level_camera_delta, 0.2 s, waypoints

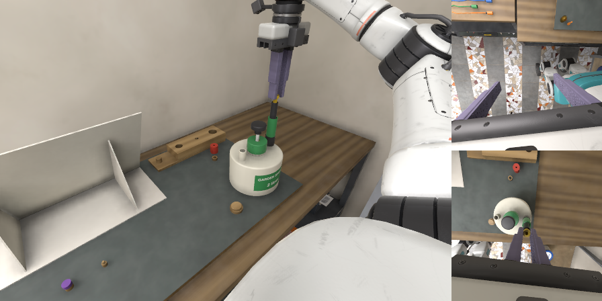R 137 213 576, 0 100 0, 80 0 60, 17. L -337 132 -254, 0 100 0, 62 0 78, 128. Base. Head -51 35. Camera 504, 0 57 82, 100 0 0

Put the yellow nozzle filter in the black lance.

R500506500500500500495 L500500500 B500500500
